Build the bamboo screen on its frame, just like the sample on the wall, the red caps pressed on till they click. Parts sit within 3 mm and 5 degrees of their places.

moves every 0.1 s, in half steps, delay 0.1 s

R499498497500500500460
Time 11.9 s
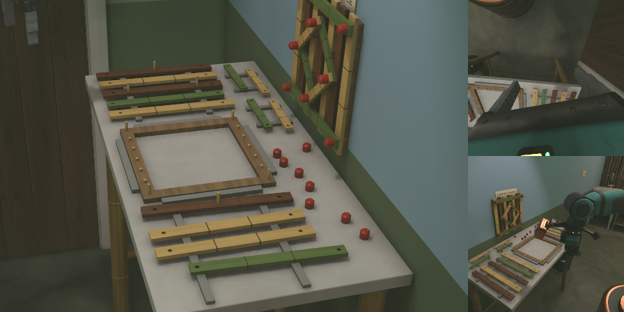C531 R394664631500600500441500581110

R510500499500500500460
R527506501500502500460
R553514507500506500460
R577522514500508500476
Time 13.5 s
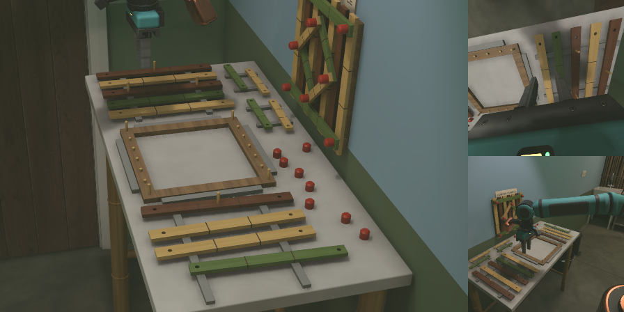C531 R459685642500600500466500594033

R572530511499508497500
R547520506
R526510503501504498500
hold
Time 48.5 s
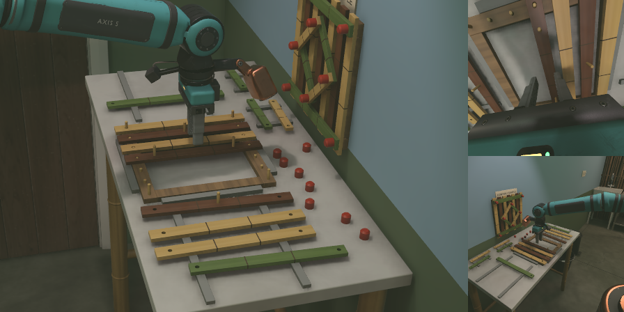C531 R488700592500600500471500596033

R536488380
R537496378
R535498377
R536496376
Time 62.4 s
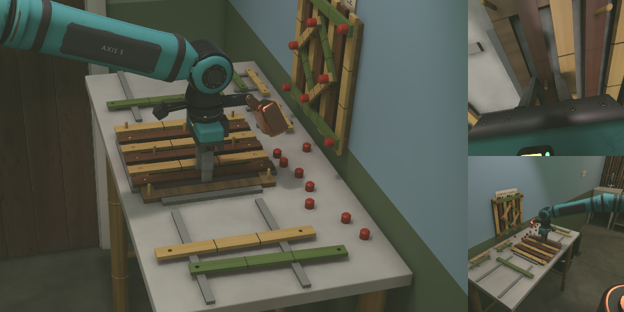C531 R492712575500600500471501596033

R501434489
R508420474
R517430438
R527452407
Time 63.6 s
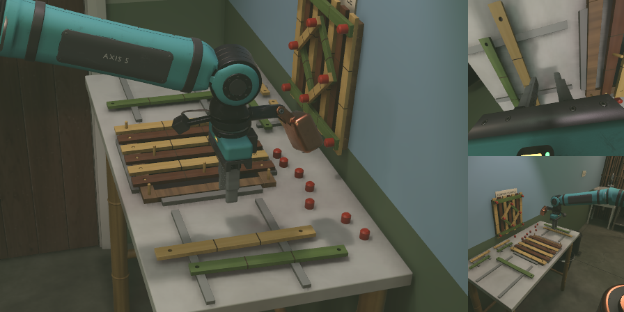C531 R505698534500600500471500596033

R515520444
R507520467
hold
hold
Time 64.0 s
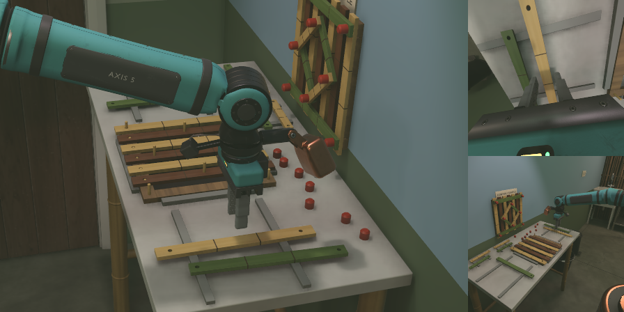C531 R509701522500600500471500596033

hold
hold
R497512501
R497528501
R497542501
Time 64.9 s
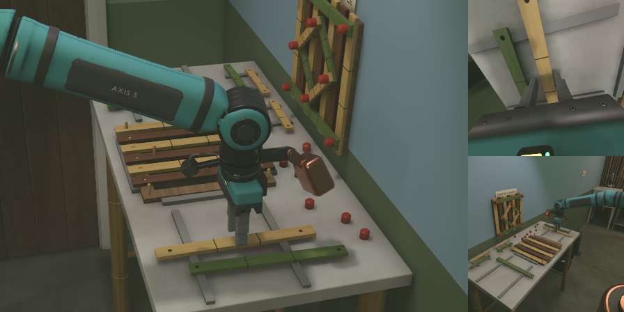C531 R509710522500600500471500596033

R497508501
hold
hold
hold
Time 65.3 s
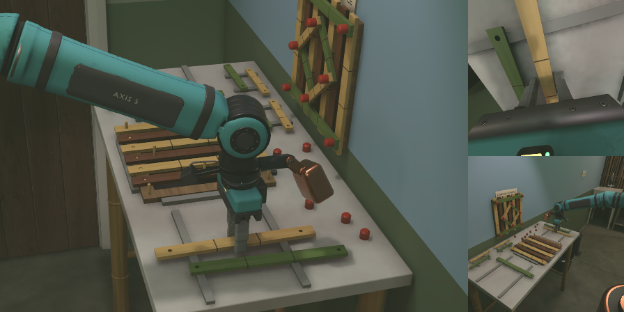C531 R509713522500600500471500596033

R497496501500500500467
hold
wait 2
R498494499
R498478499
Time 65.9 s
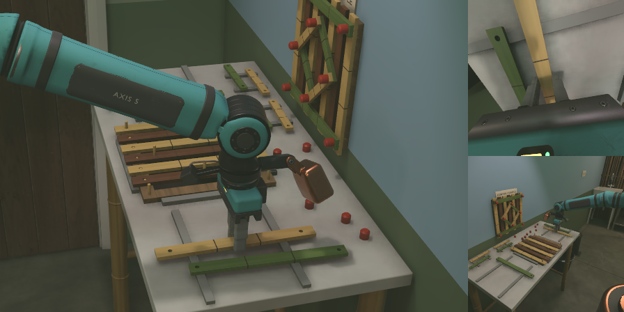C531 R509713522500600500471500596025

R497458501
R494430510
R491416525
R480424560
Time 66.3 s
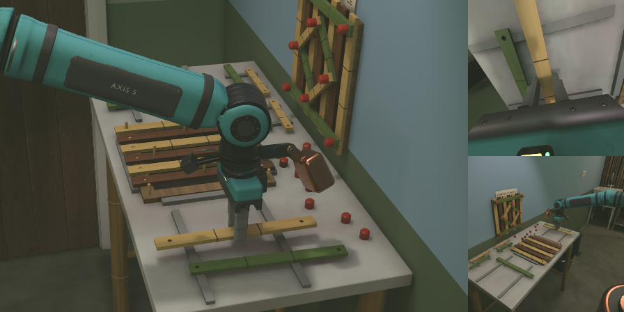C531 R509706522500600500471500596025

R469446595
R460472622
R458488630
R457498632
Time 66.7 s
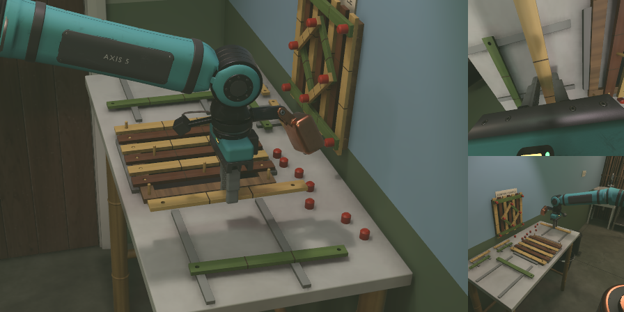C531 R504697538501600499471501596025

R457504628
R462510612
R469516591
R480520560
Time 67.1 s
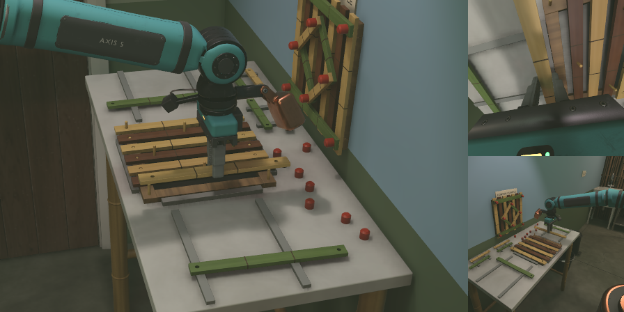C531 R498699559500600499471501596025

R487522534
hold
R497506505
hold
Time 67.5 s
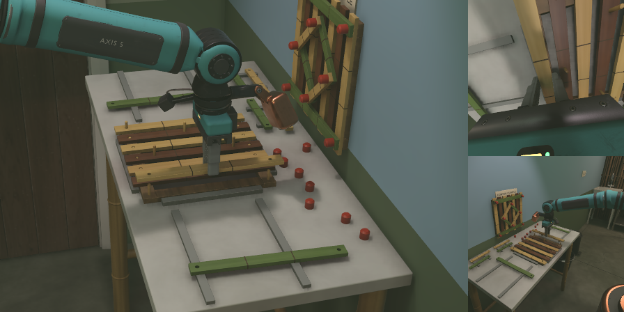C531 R496702565500600500471501596025

hold
R497512501
R496526500
R496536500
R497532501
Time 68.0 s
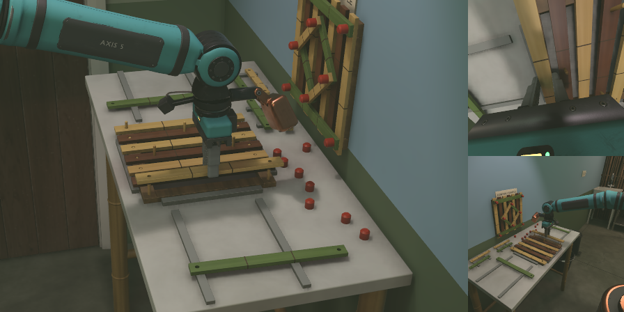C531 R496704565500600500471500596025

R497526501
R497520501
R497514501
R497512501
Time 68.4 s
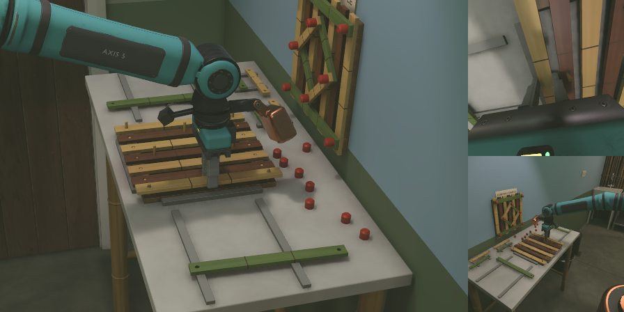C531 R496710565500600500471500596025

hold
hold
hold
hold
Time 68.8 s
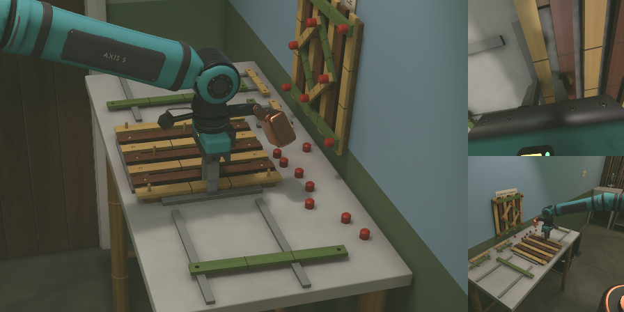C531 R496712565500600500471500596025

R498498499500500500510
R498498499500500500508
hold
R497496501
R497488501
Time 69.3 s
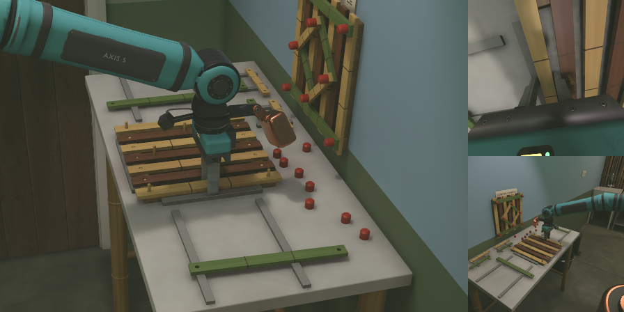C531 R496712565500600500471500596033

R497472501
R499450497
R503428490500502500500
R514424467
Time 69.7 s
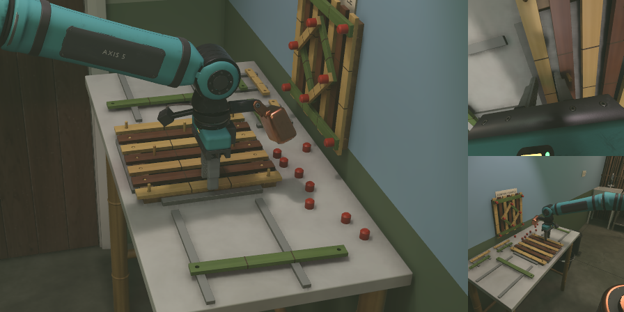C531 R496709565500600500471500596033

R529440436500502500500
R542462409500502500500
R550482395
R553492390500504500500
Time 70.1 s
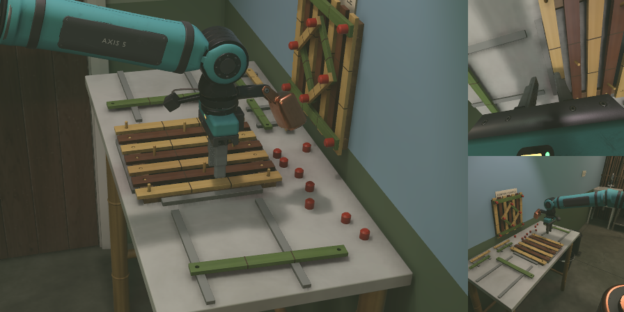C531 R500698556500600500472500596033

R553496390
R553496390498504499500
R552496389
R552498389498504499500
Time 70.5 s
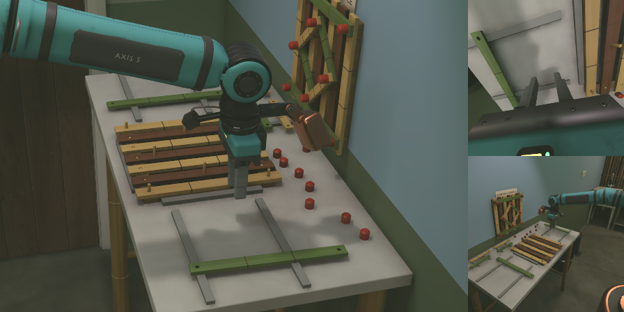C531 R509697538500600500474500597033

R553502390
R548508399
R541514415500502500500
R528520438
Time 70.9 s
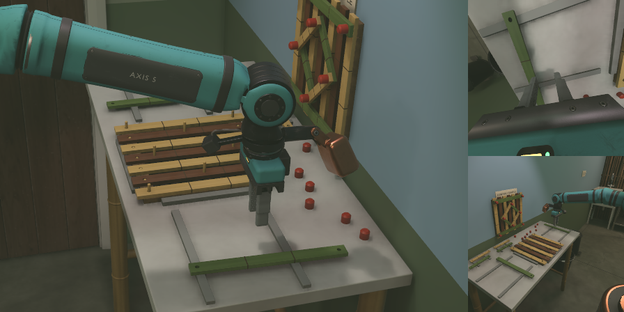C531 R518698519500600500476500597033

R516518463
R505516482
hold
hold
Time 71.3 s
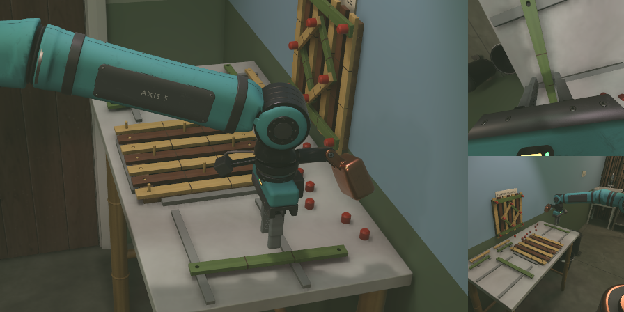C531 R523702510500600500476500597033

hold
hold
R497512501
R497526501
R499542502
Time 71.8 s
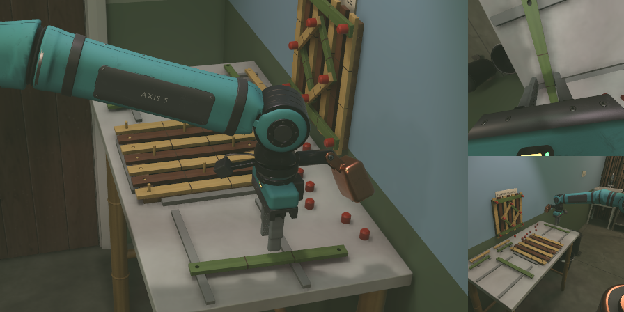C531 R522703510500600500476500597033

R500544500
R497540501
R498532499
R497518501
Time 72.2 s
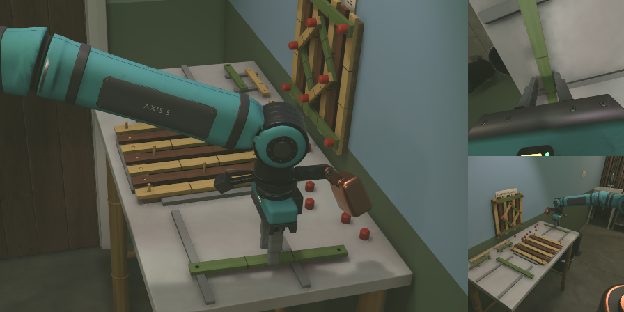C531 R523710510500600500476500597033

hold
hold
hold
R498496499498500499467
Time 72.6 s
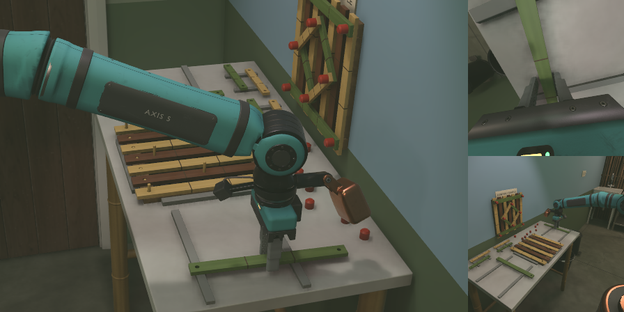C531 R523713510500600500476500597033

hold
hold
hold
R497494501
R497478501
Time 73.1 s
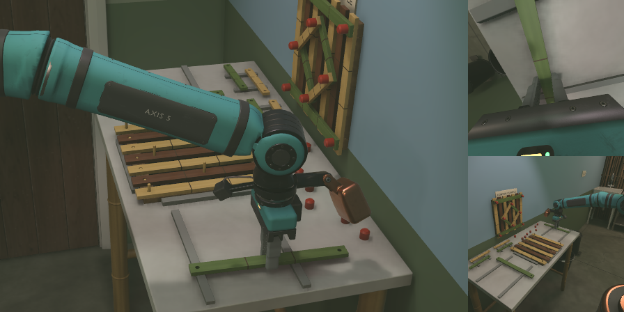C531 R523713510500600499476501597023

R496458502
R497434505501494498500
R497420514500486500500
R495428536500474500500
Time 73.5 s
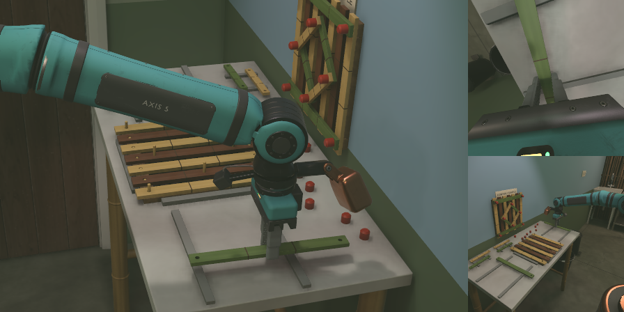C531 R523706510500600500475501597023

R493446561500462500500
R492470576500456500500
R491482580500452500500
R491492577502454501500
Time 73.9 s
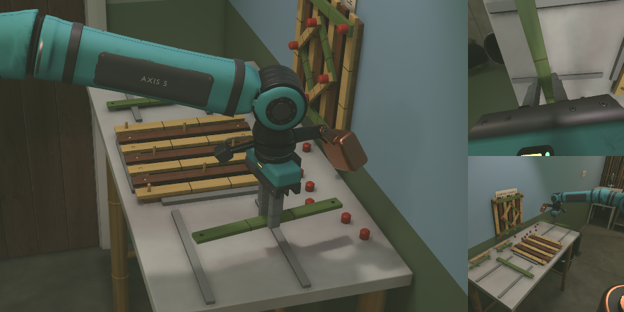C531 R522698520500600499454501589023

R492494576502452501500
R492496571502454501500
R492496571500454500500
R491498568500454500500
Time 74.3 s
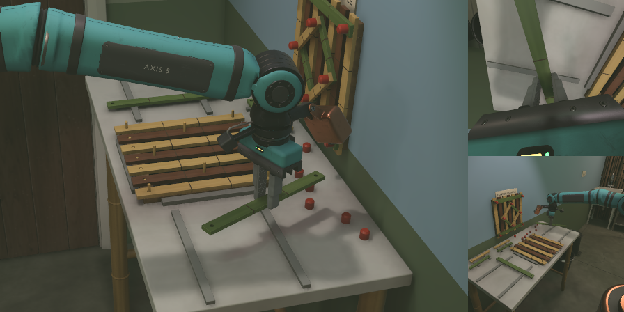C531 R521697533500600500431500572023

R491498568500452500500
R492496567500452500500
R492496567500454500500
R492496567500454500500
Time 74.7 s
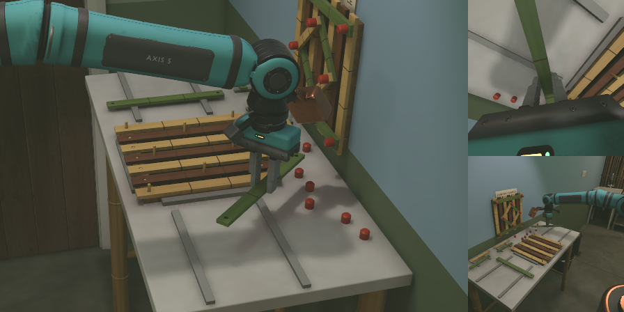C531 R520697545500600499413501550023

R491498568502454501500
R491496568502454501500
R492498571502454501500
R492498571500454500500
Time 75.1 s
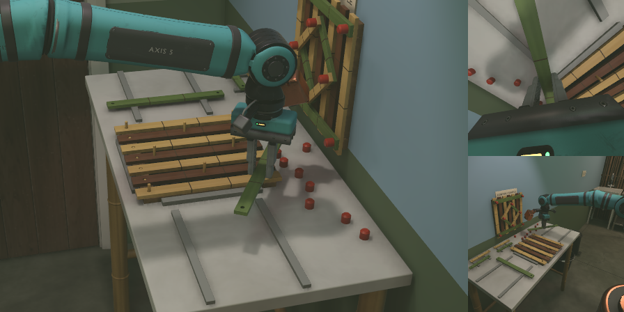C531 R519697556500600499403500524023

R491498573500452500500
R491496577500452500500
R491494580501452498500
R490496586501454498500
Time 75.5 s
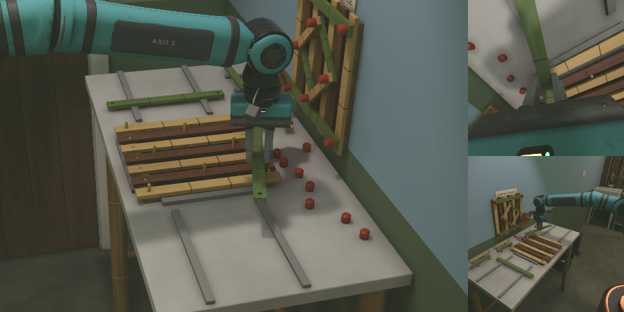C531 R518697569500600499400500495023

R491498594500456500500
R488498610500470500500
R488498622
R488498615
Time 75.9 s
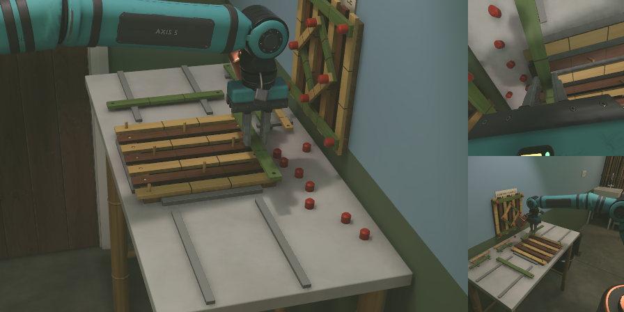C531 R517698586501600499404500473023

R489496597502498501500
R491498568
R493496544
R495498525
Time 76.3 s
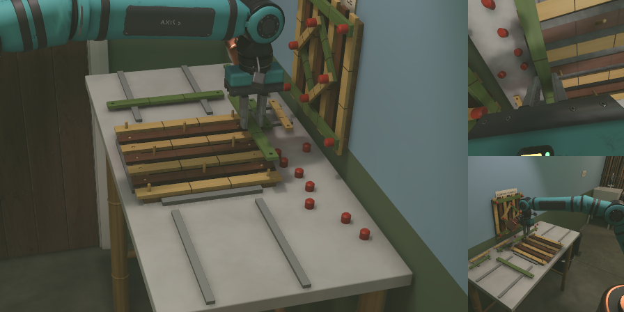C531 R516698602500600500404500471023

hold
hold
R498496499
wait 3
R498522499
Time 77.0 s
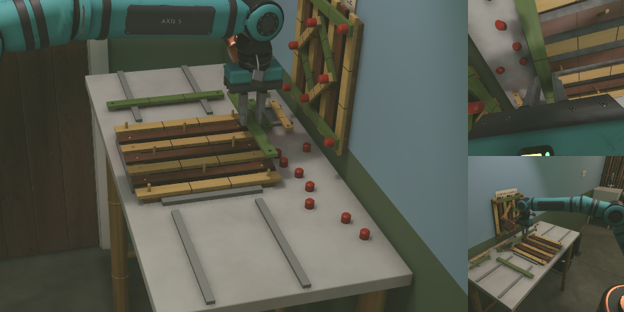C531 R515698604500600500404500471023

R500546500
R500556500
R500544500
R497528498
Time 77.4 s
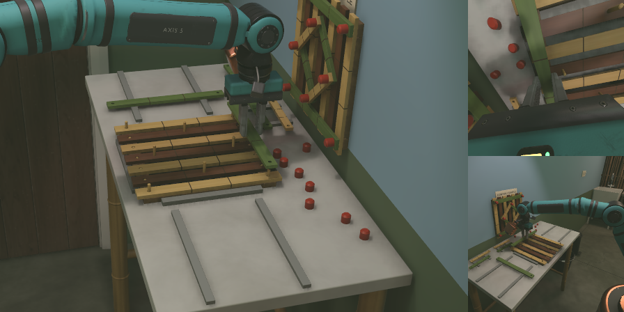C531 R516705604500600500404500471023

R498520499
R498518499
R497514501
R497508501
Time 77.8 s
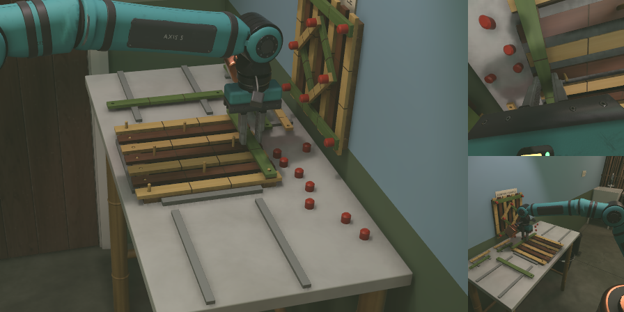C531 R516709604500600500404500471023

hold
hold
hold
R498498499500500500510
hold
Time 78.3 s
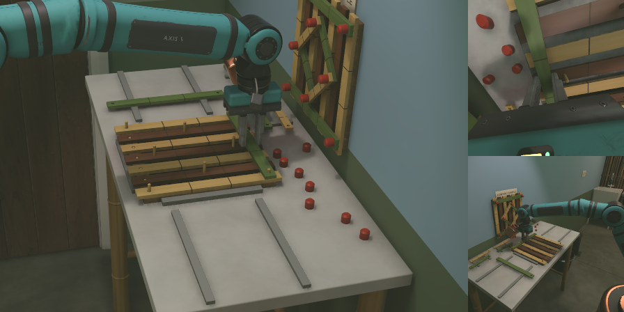C531 R516710604500600500404500471023

hold
hold
R497494501
R497480501
R496462502501502498500
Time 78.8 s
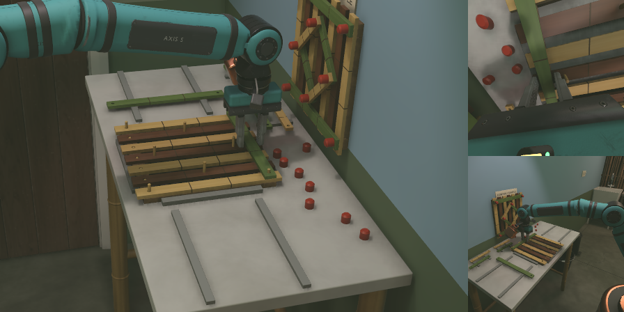C531 R516710604500600500404500471033

R491442508501510498500
R480434519500520500500
R467442534500532500500
R453460547500540500500
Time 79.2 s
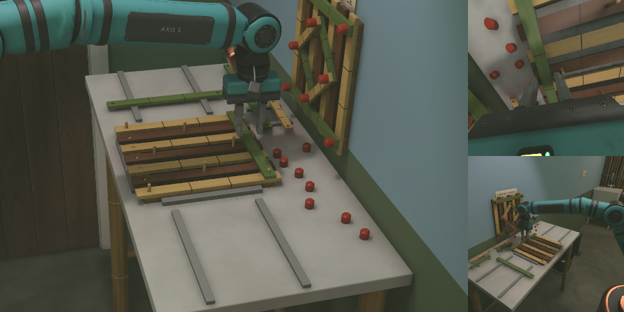C531 R514702605500600500403500476033

R445480556500544500500
R444490558500544500500
R448496555500544500500
R449496554500544500500
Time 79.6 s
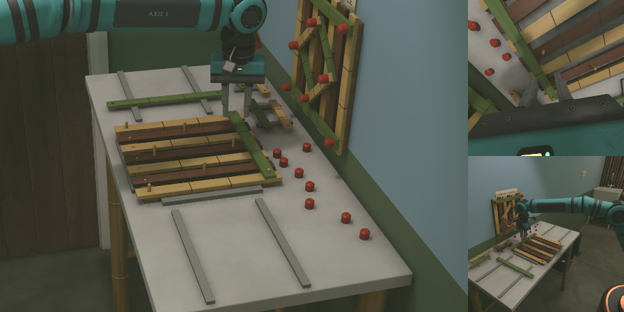C531 R506698614500600500400500501033

R448496551500546500500
R450496552501546498500
R452496549501546498500
R452498549503544499500
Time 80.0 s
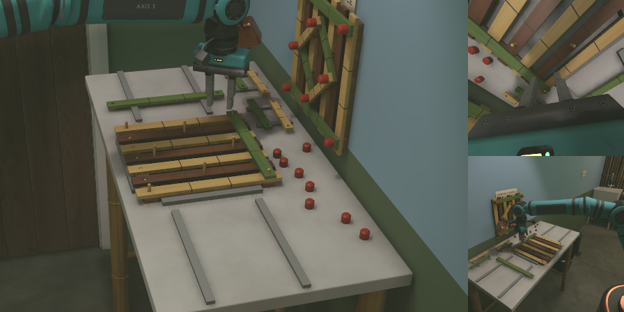C531 R498698623500600499404500528033

R453498547502544501500
R452498549502544501500
R452496549500544500500
R452496549500546500500
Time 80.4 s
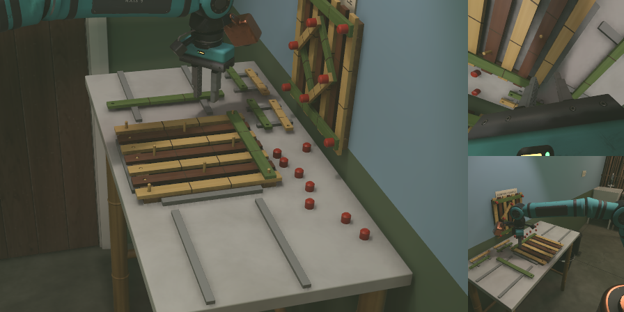C531 R490698632500600500415500552033

R451496550500546500500
R451498550500546500500
R450500552500544500500
R449500554500544500500
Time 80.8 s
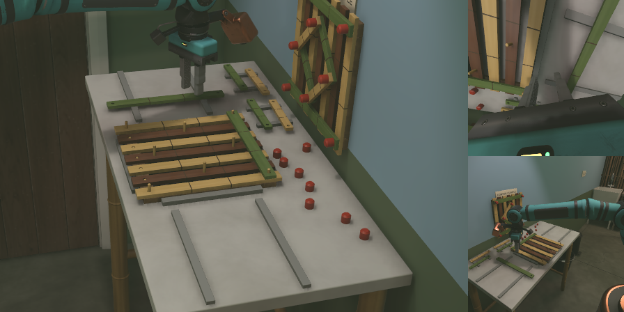C531 R482698641500600500432500574033

R446502554500544500500
R445506556500544500500
R448512551500538500500
R457518543502532501500
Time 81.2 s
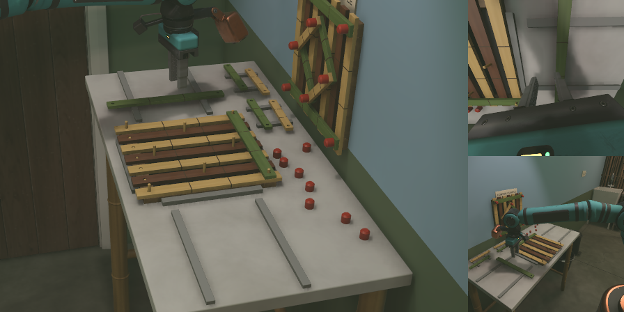C531 R473698650500600499454501589033

R471520527502522501500
R485518514501514498500
R494510506501508498500
hold
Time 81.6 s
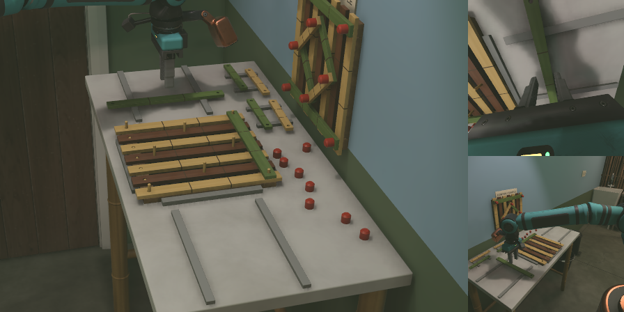C531 R468702656500600500469500595033

hold
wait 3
R500496496
hold
hold
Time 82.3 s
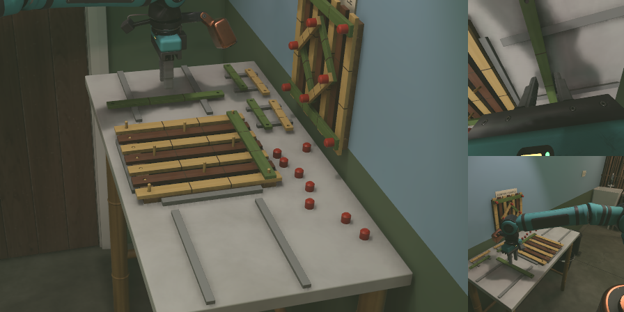C531 R467703657501600500471500596033

hold
R499498497
hold
R499500497
R499512497
R499526497
R499540497
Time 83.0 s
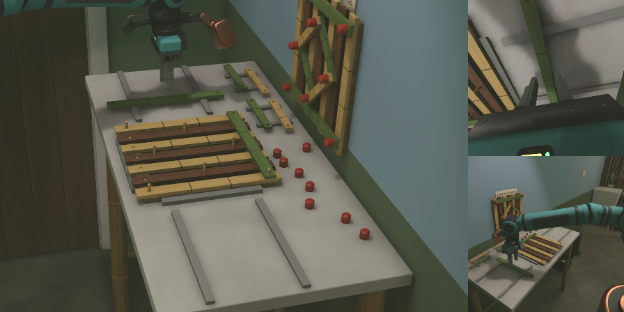C531 R467703656501600500470500596033

R499544497
R499540497
R499532497
R499518497
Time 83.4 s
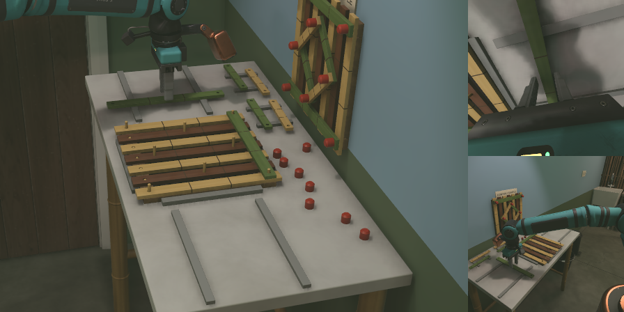C531 R468711656501600500470500596033

hold
hold
hold
R500498500499500502467
hold
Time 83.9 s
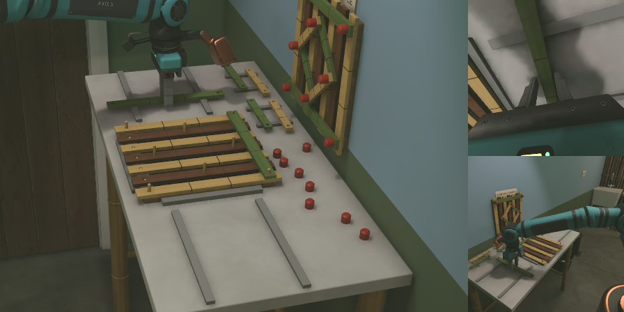C531 R467713656501600500470500596033

hold
R499498497
R499488497
R499470497
R498446495500496500500
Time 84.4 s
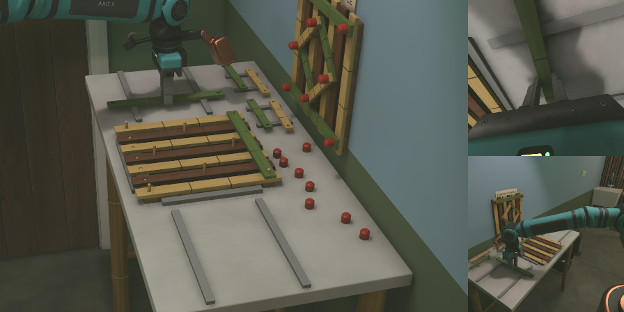C531 R468713656500600499470501596023

R497426489501490498500
R496424475501480498500
R493436452502468501500
R490456432502460501500
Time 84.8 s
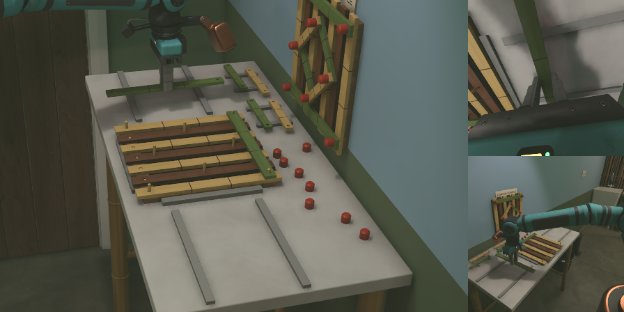C531 R467703655501600500465501594023

R489474422499456502500
R489486422500454500500
R490494425500454500500
R491496426500454500500
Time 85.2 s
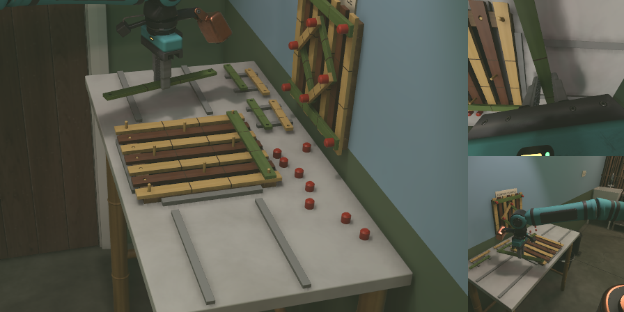C531 R466698643500600500443500582023

R489496430500454500500
R490496432500454500500
R490496432500454500500
R490496432500454500500
